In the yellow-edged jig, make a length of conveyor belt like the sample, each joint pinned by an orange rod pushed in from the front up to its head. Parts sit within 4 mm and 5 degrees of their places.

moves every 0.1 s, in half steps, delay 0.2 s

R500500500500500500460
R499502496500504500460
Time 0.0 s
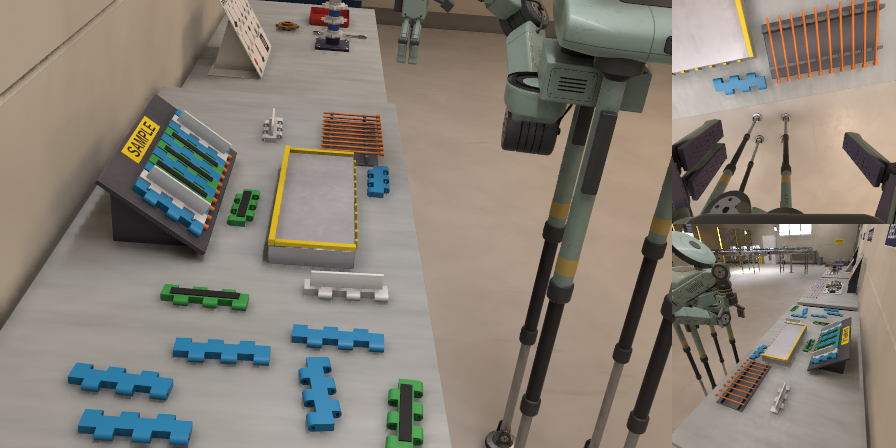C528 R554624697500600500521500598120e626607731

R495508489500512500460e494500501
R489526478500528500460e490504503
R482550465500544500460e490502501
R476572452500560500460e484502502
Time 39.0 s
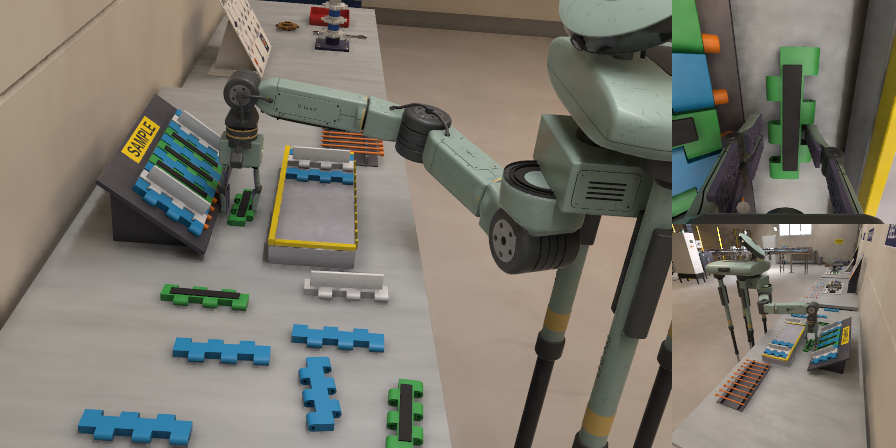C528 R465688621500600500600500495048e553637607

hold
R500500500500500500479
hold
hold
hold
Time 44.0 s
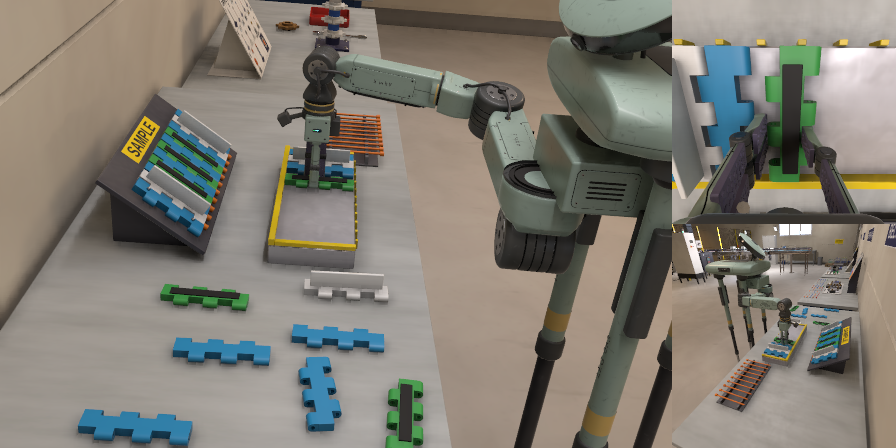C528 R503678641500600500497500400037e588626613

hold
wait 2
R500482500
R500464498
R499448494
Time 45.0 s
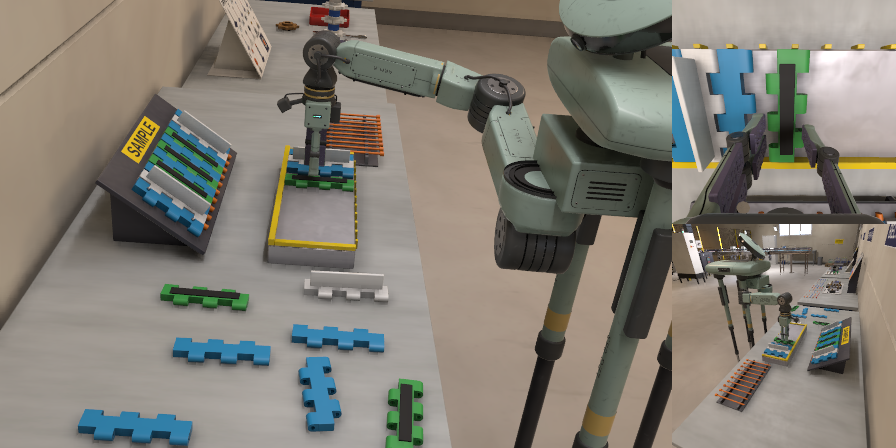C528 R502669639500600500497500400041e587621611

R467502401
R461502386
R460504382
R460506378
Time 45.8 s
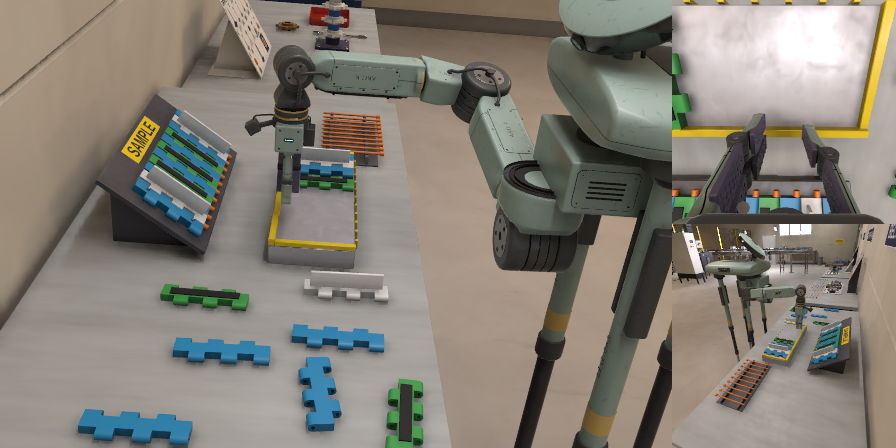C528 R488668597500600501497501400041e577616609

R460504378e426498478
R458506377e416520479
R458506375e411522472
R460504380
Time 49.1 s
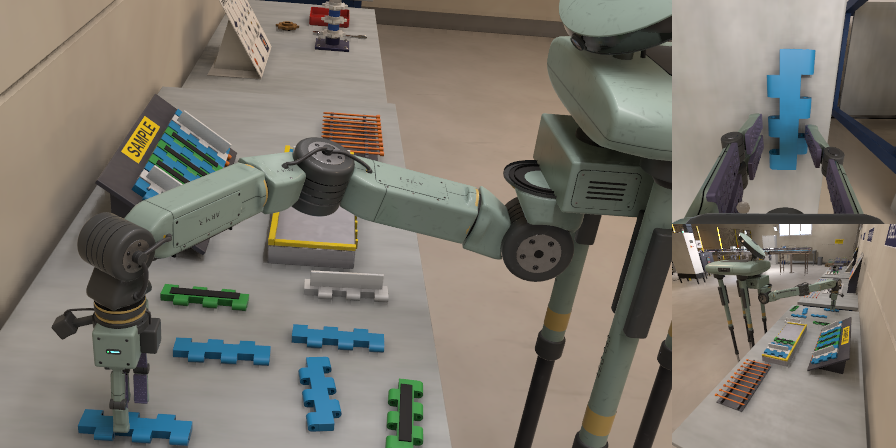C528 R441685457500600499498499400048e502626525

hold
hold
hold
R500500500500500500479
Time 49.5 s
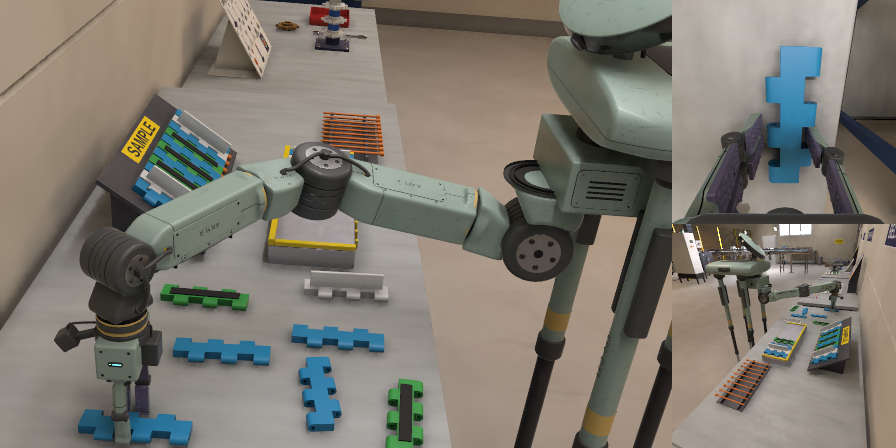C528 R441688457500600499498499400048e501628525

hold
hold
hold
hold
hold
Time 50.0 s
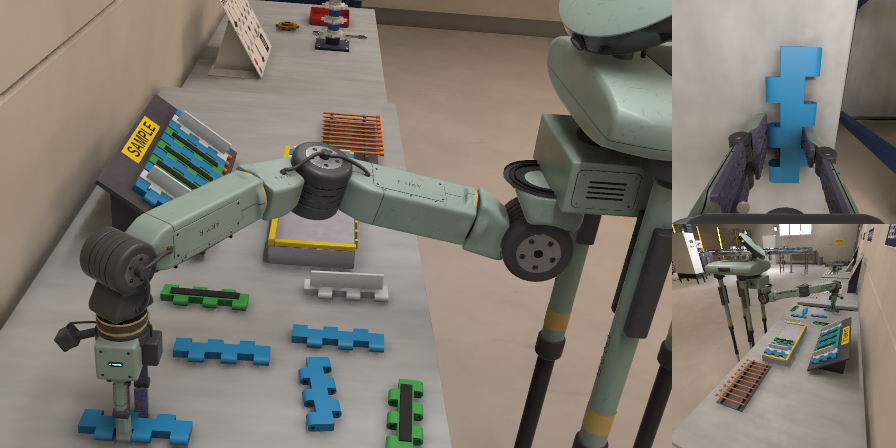C528 R441688457500600499498499400037e501628525

hold
hold
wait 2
R500482502
R501466506
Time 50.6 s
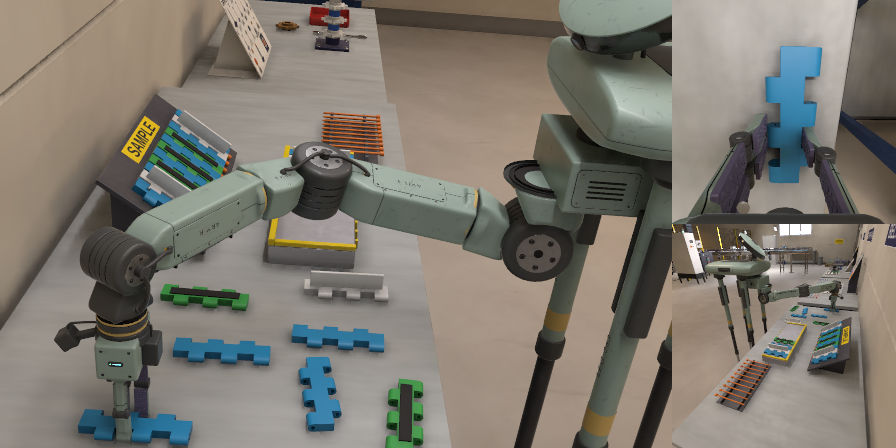C528 R441688457500600499498499400037e501628525

R509460523
R516468545502500498500
R525478570
R531484587
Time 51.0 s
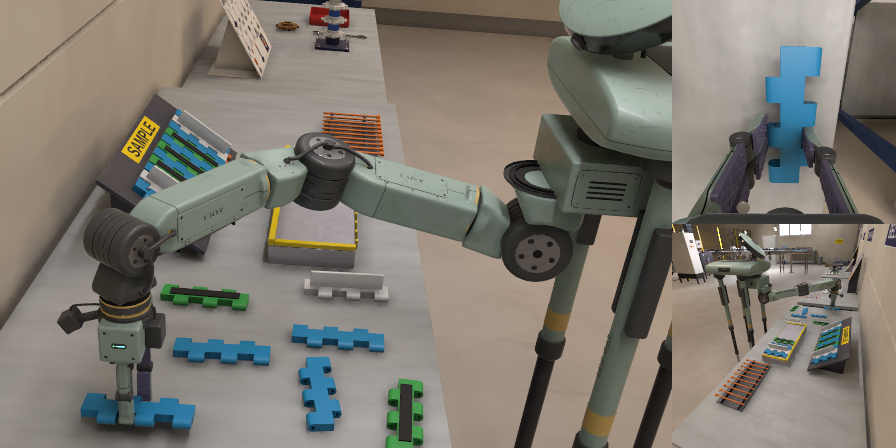C528 R443682461499600500498500400037e502625527

R538486606
R543486617
R546486621
R546486623
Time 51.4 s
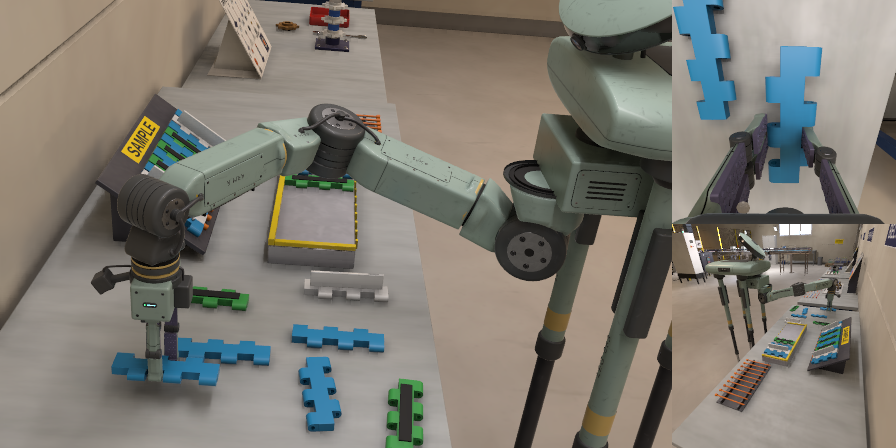C528 R450679480499600500498500400037e506620547

R544486621
R546486623500500498500
R546486623e574498595
R546486623
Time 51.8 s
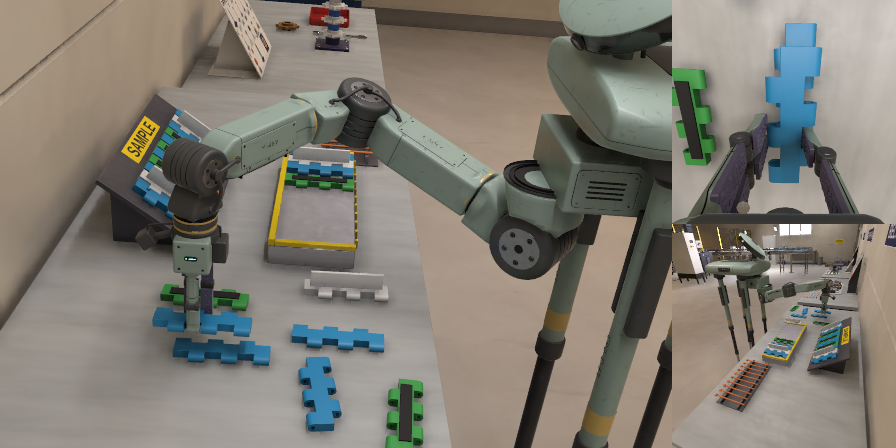C528 R459676506499600500498500400037e518616570

R546486623
R544486623
R544486623
R544486623
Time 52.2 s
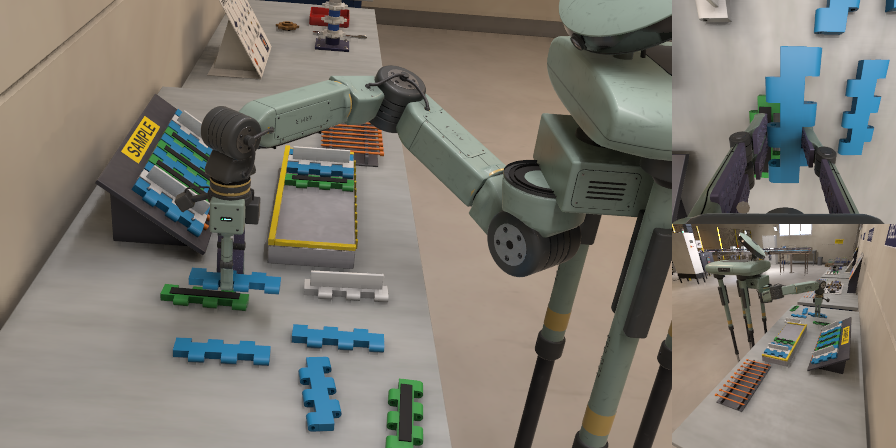C528 R469673532499600500498500400037e535615589

R544486619
R546486623
R544486621
R544486623
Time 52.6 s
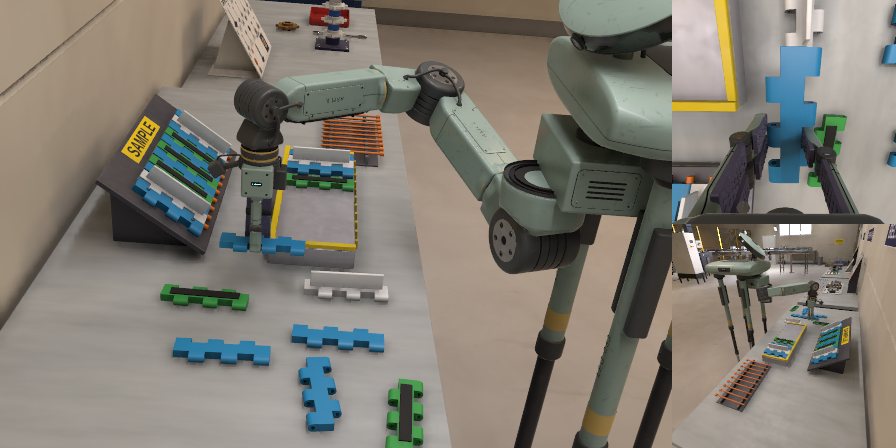C528 R479670558500600500498500400037e555615602

R544486621
R544486621
R544486621
R542486619
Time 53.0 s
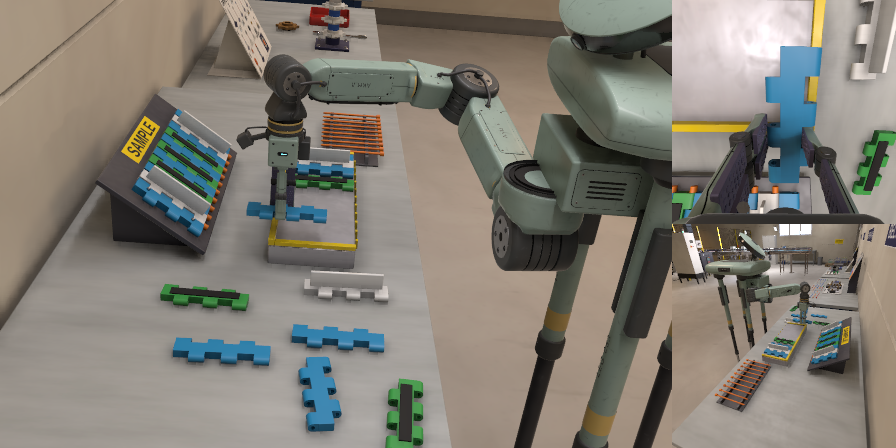C528 R488667584500600500498500400037e573617608

R543486617
R540486610
R534490593
R527498570
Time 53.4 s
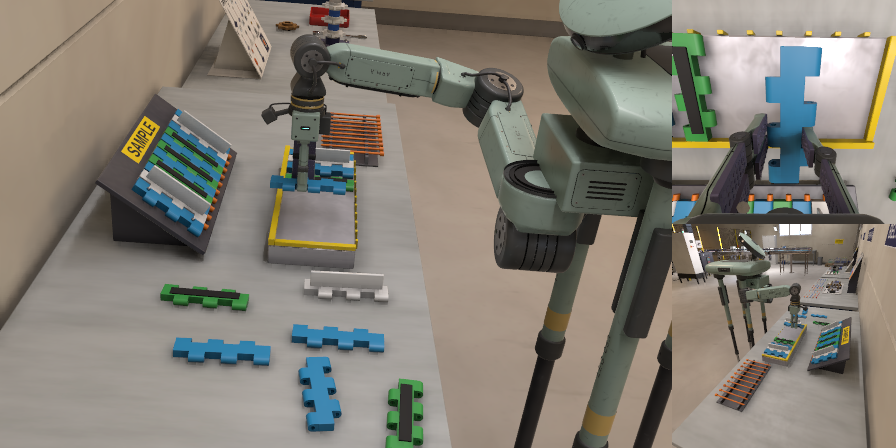C528 R498664610500600499498499400037e585619611

R516518545
R507536523
R503544510
R502538502
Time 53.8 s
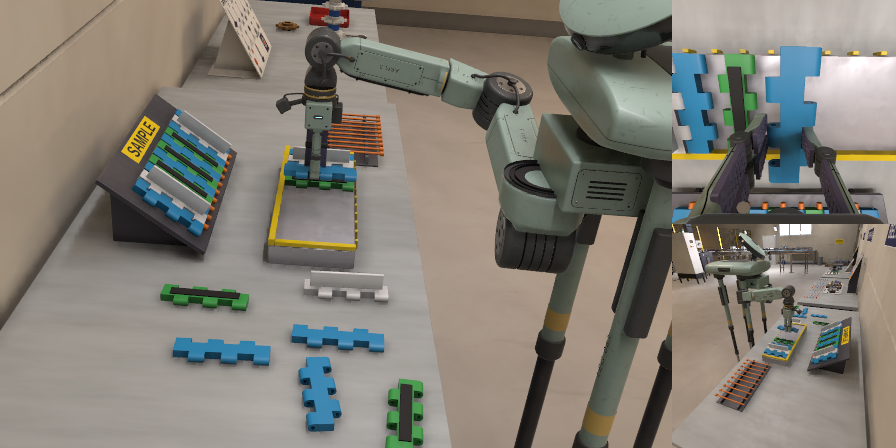C528 R503665623500600500498500400037e590621611

R500524500
hold
hold
hold
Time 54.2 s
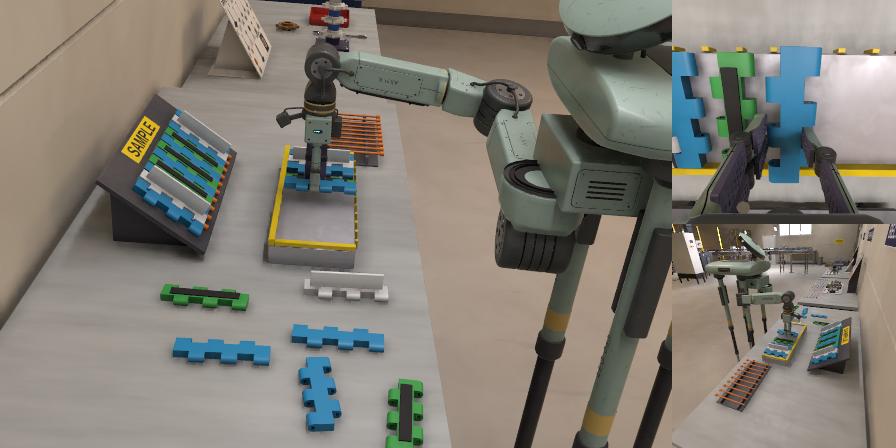C528 R503672624500600500498500400037e591624612

R500514498
R500528498498500500500
R498528502
R497520506
R500512516
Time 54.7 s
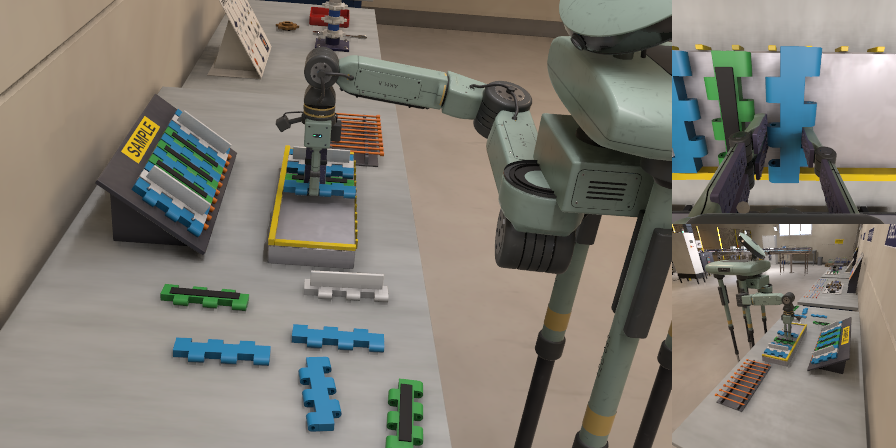C528 R503675624500600500498500400037e591626613

R502504529
R500500532
R498500528
R500500516
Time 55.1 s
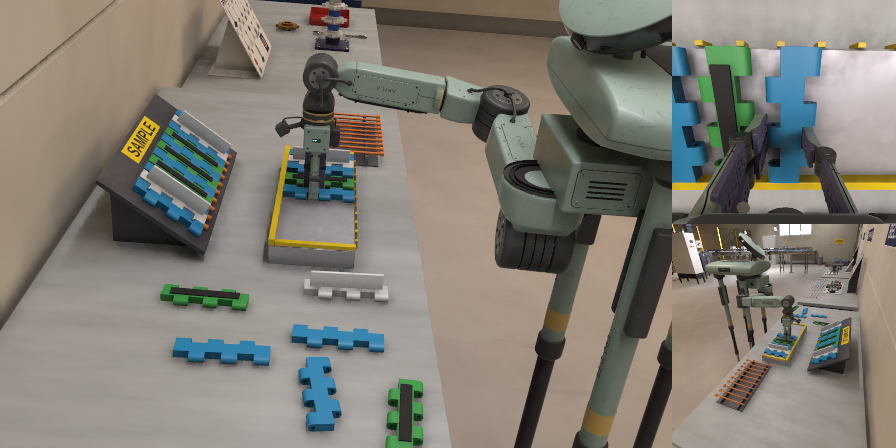C528 R503678627500600499498499400037e591628613

R499500506
hold
hold
R500500500500500500510
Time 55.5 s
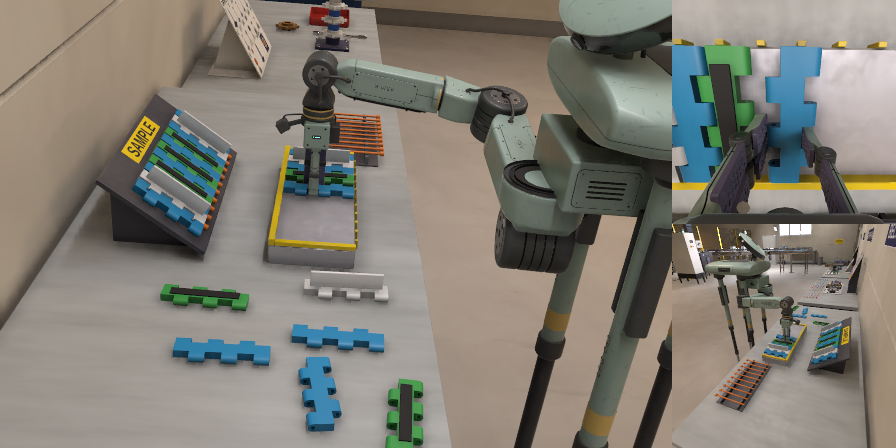C528 R503678631500600499498499400037e590628613

R500500500500500500504
hold
hold
hold
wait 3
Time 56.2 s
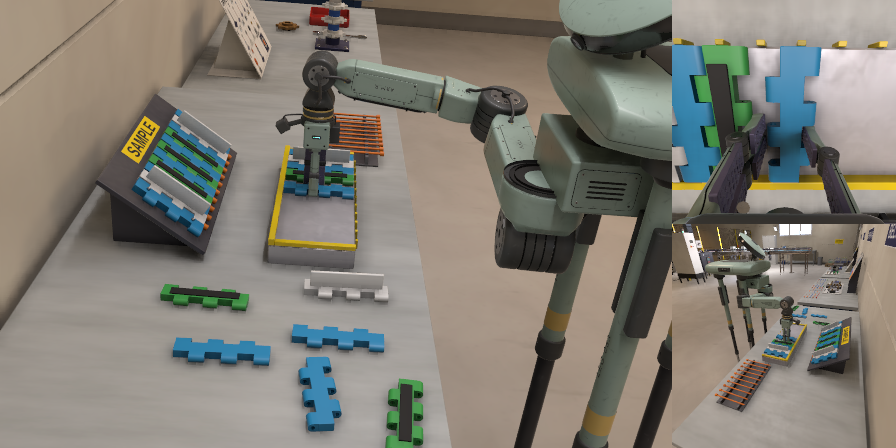C528 R503678631500600499498499400042e590628613

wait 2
R500484500
R498466500502500502500
R497450495
R496448487
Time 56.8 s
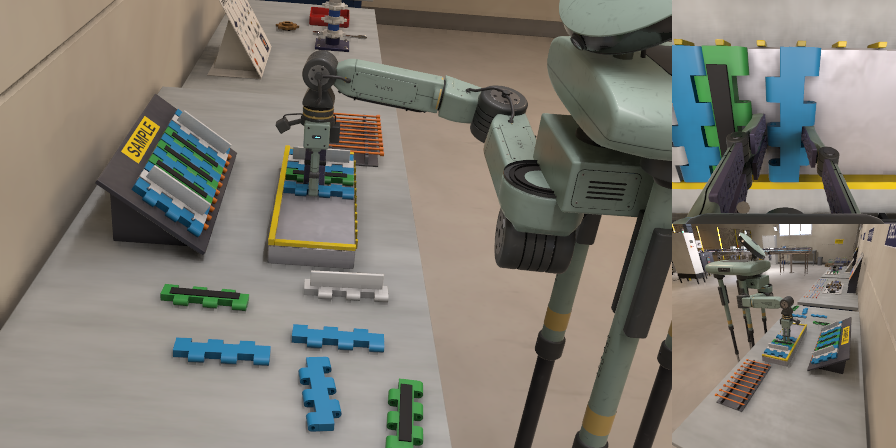C528 R503677631500600499498499400041e590627613

R484464472
R474484452
R463498428500502498500
R455504413
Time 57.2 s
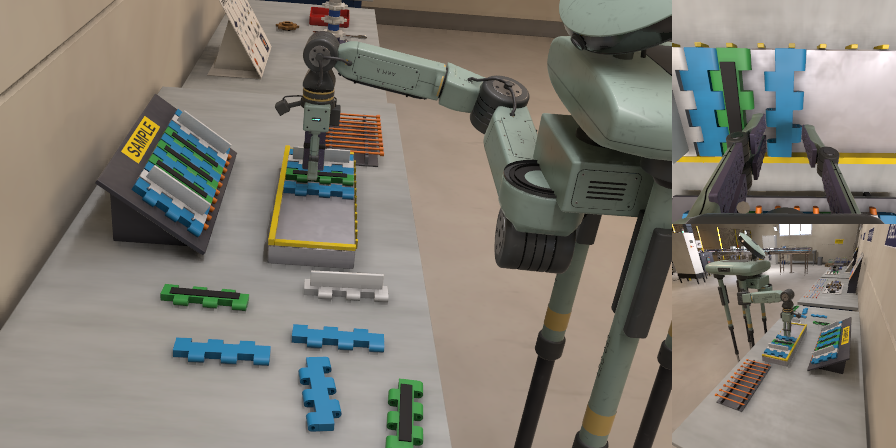C528 R501667628499600500498500400041e589622612

R449508400
R444508392e444502494
R442508391
R441508387498502502500
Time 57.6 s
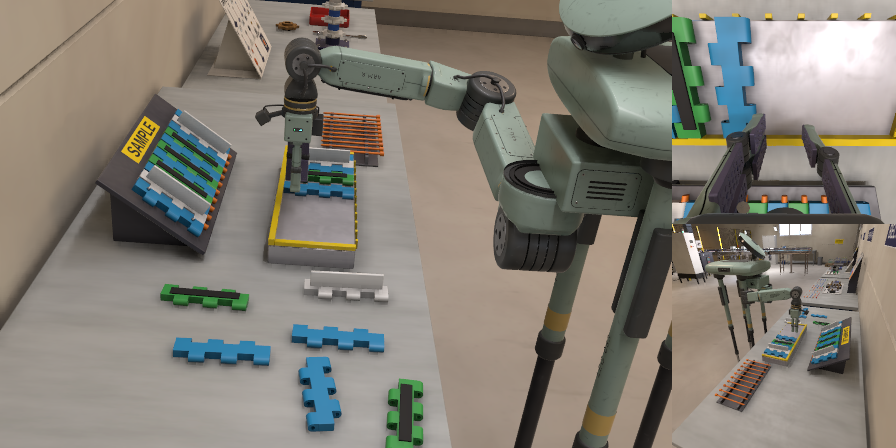C528 R492668610500600501497501400041e581621611

R441508387
R442508389
R444508392
R444506390500502500500
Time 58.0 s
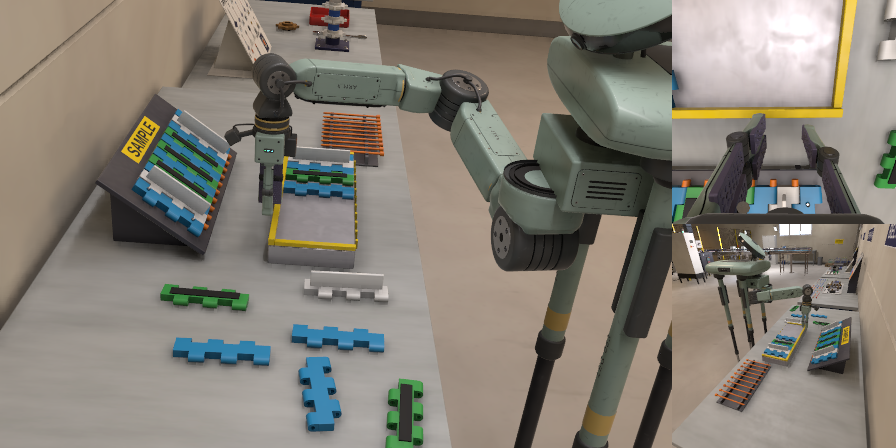C528 R479669586500600500496500400041e566620608

R444506392
R444508393
R445508396
R450506404
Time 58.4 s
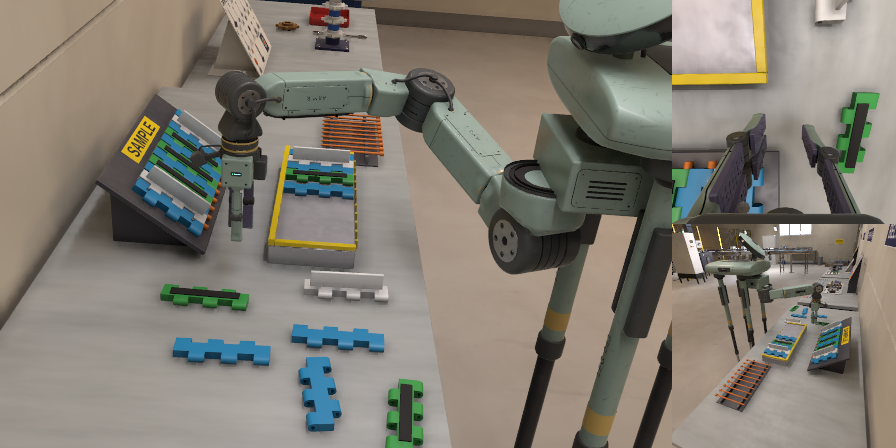C528 R467671563500600501495501400041e549618600

R460510422
R470514441500502502500
R482524465
R492528485
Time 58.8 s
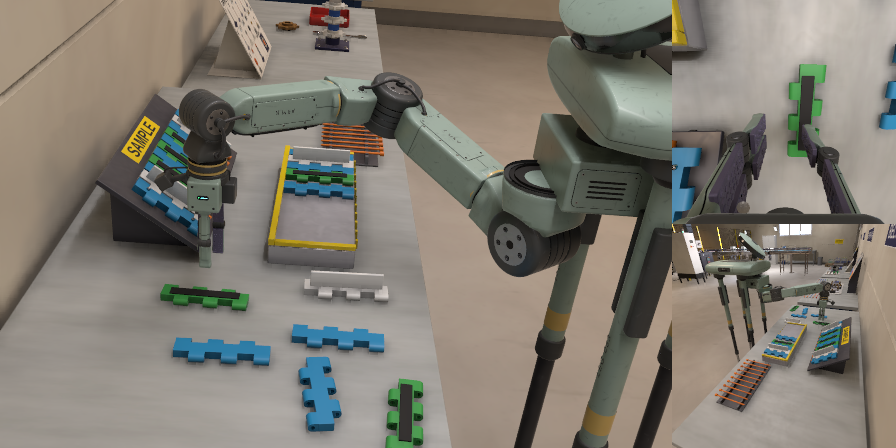C528 R457673543500600501495501400041e533618589

R497520495
hold
hold
hold
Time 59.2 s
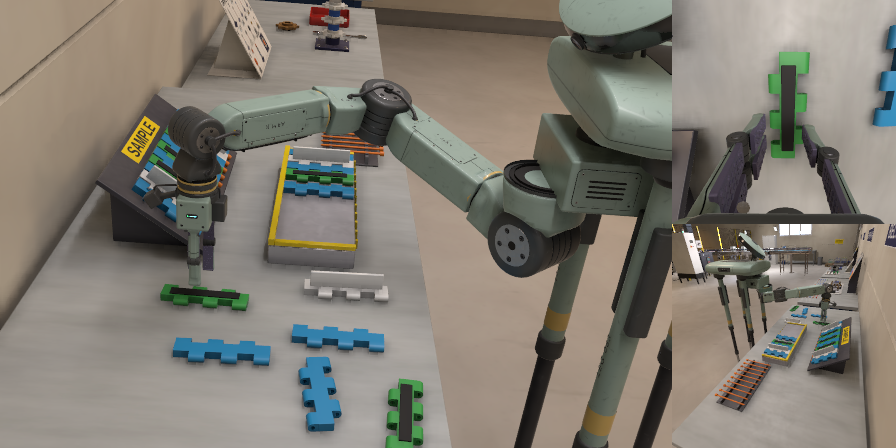C528 R454678538500600501494500400041e530621587

R500500500
R500502500500500500507
R500510500
R500522502498500500500
R500536502
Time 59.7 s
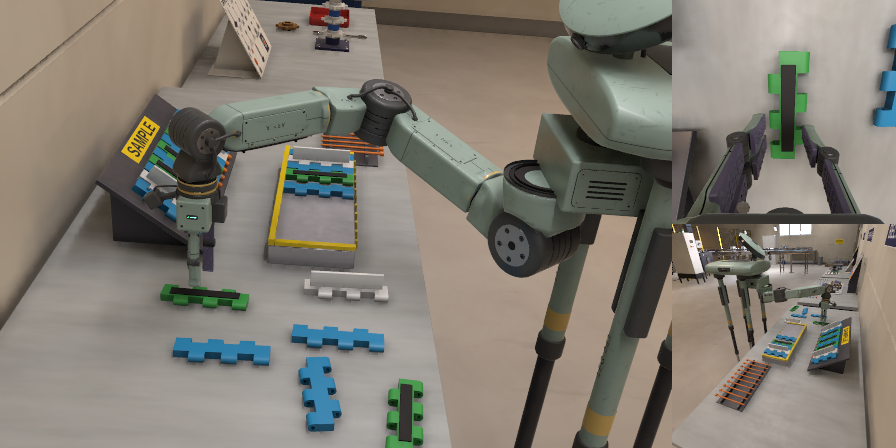C528 R454678538500600500494500400042e530621587

R501544504
R502538502
R500528500
R500514500
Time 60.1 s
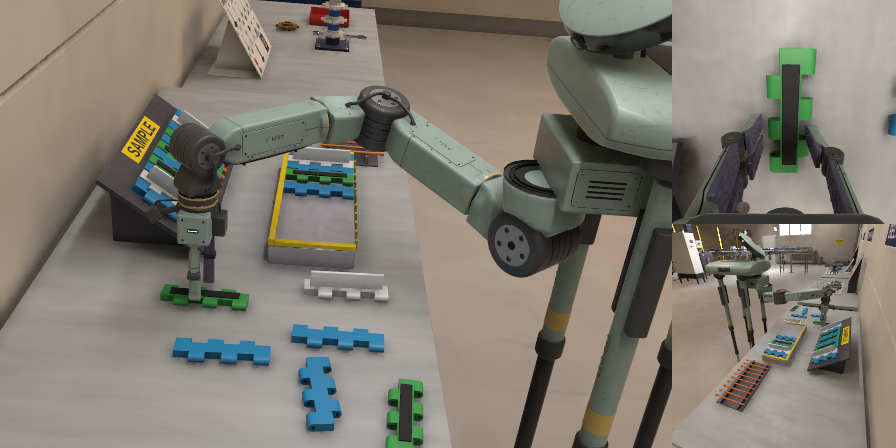C528 R454686538500600500494500400048e530624588

R500504500
hold
hold
R500500500500498500479
hold
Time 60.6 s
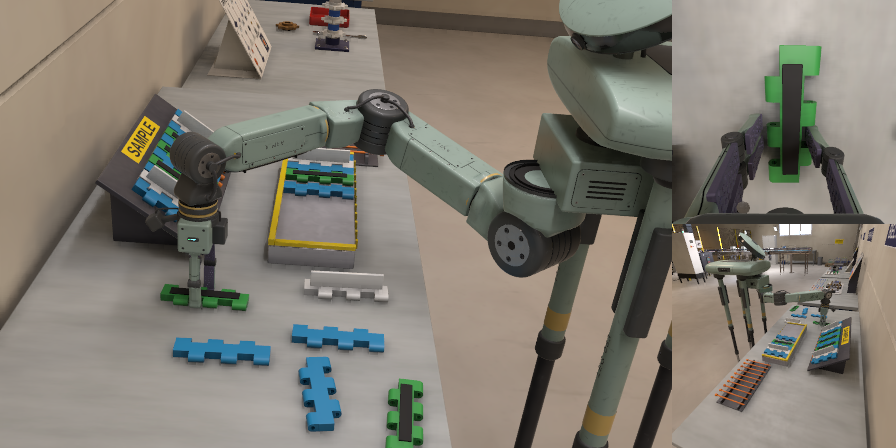C528 R454688538500600500494500400048e529626589

hold
hold
hold
hold
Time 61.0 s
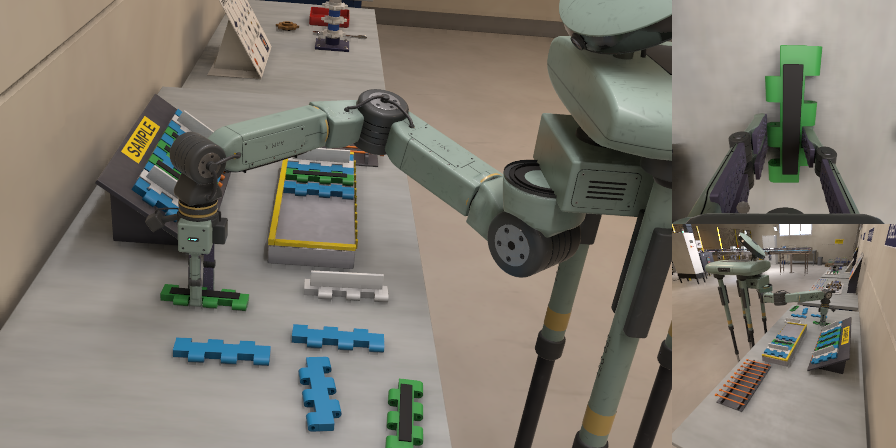C528 R454688538500600500495499400037e529626589

hold
hold
R500482500
R500464500
R500444500
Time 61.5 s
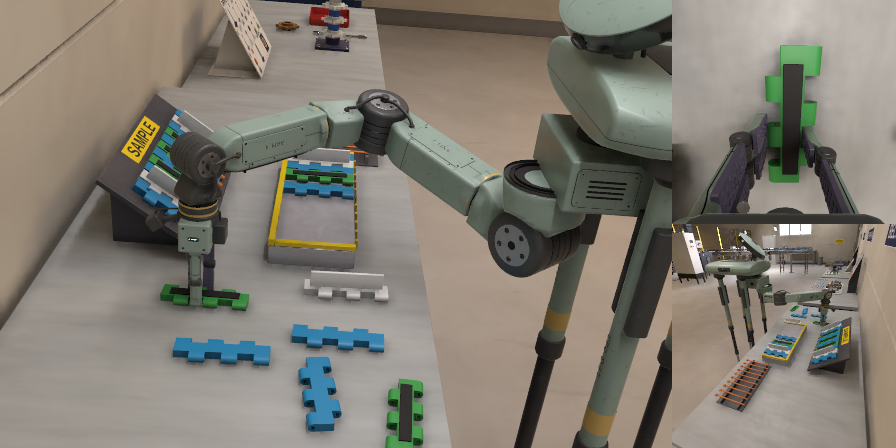C528 R454688538500600499495499400037e529626589

R502432502
R510438515502500498500
R520454531
R533472553
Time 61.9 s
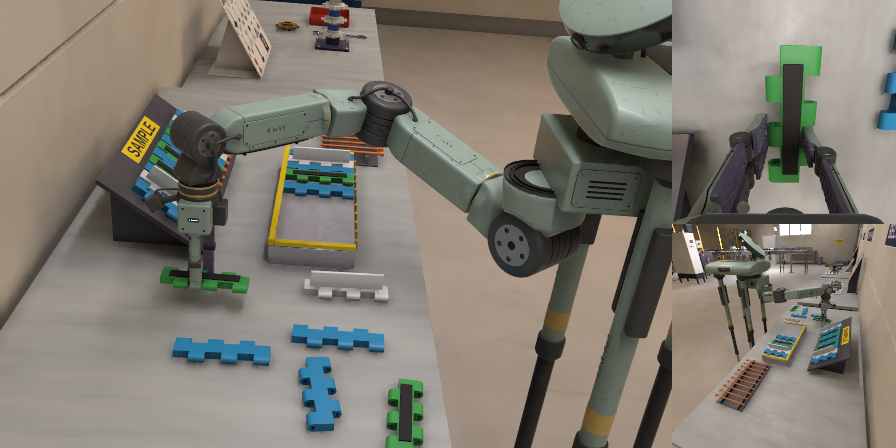C528 R454678539500600500495500400037e530621588

R545484571
R555488588
R561486599
R568486608500498500500
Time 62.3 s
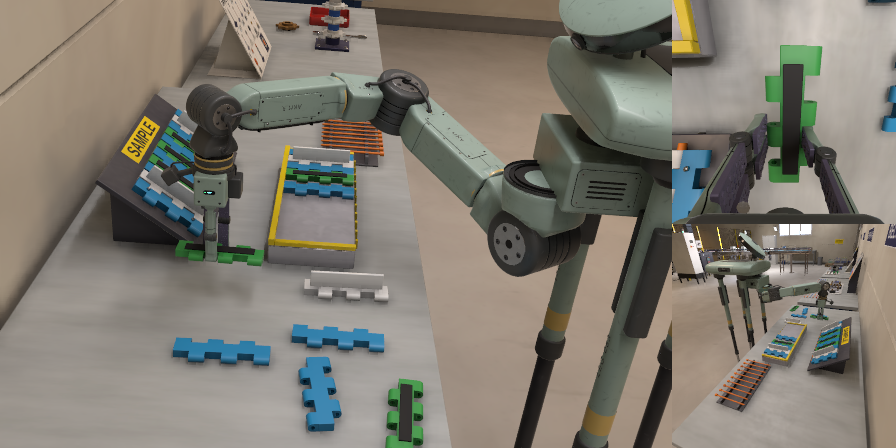C528 R461671549500600500495500400037e539617594

R568486606e591510545
R570486608500498498500
R568486608
R568486608
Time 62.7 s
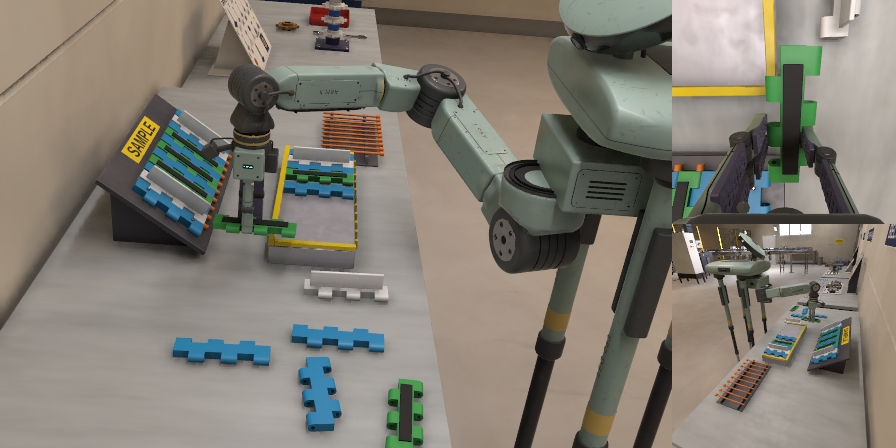C528 R475668571499600500496500400037e559617604

R568486608
R563486601500498500500
R558488595
R550492577
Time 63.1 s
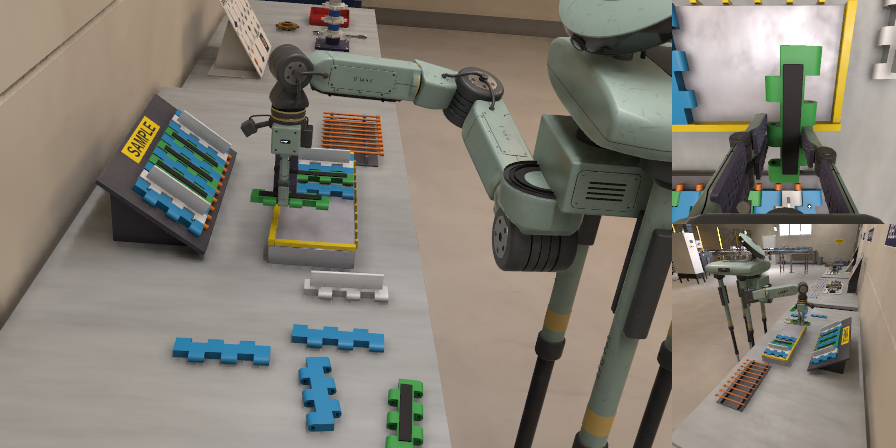C528 R490665594500600500496500400037e578619610

R538498560
R523518537
R513536520
R505544509
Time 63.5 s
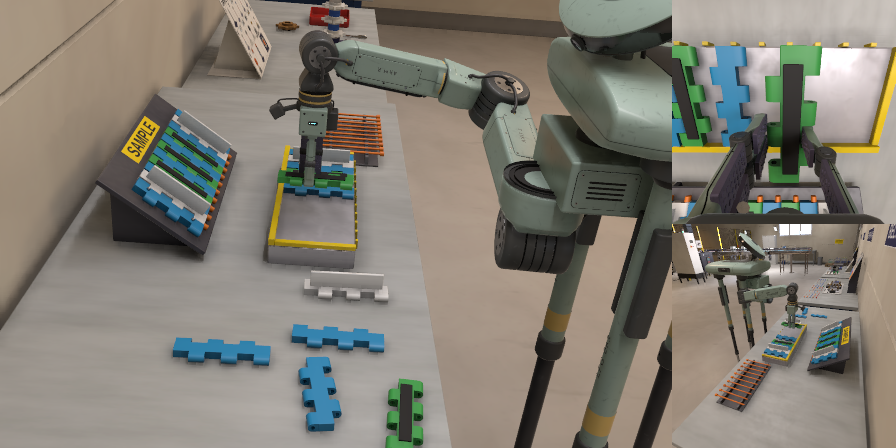C528 R501663611499600500497500400037e589621611

R502538502
R500524500
hold
hold
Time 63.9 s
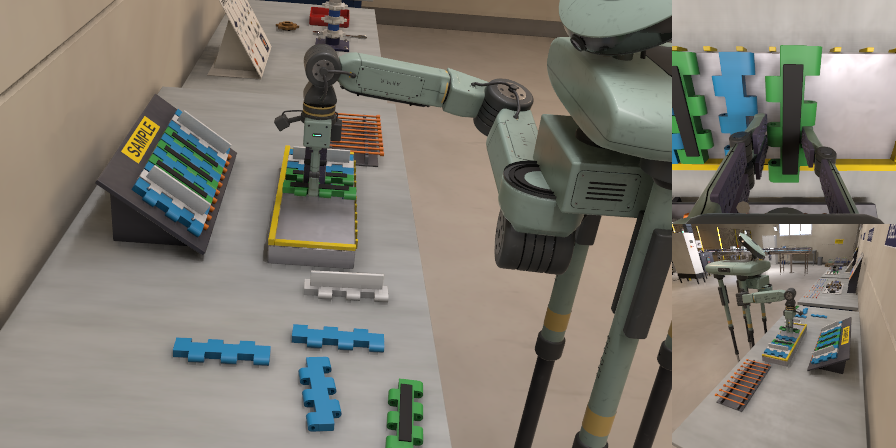C528 R502671614500600500497500400037e592625612

hold
R500514500
R498528500500498498500
R498530500
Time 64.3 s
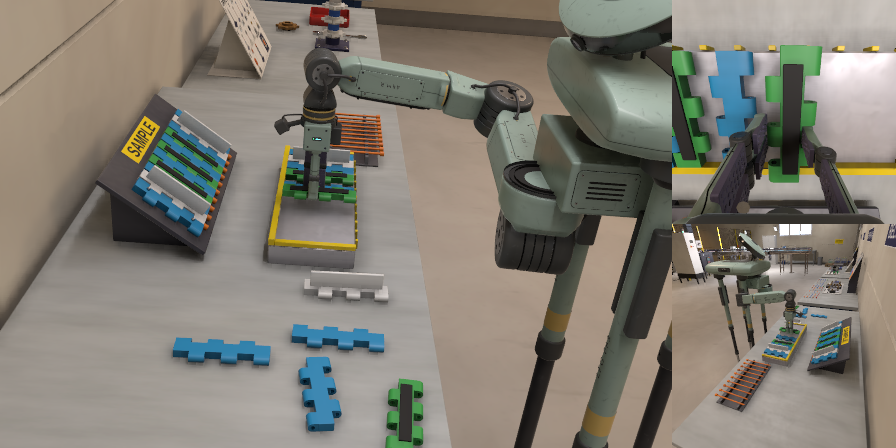C528 R502672614500600500497500400037e592625612

R499522504
R502512518
R500504530
R499500534
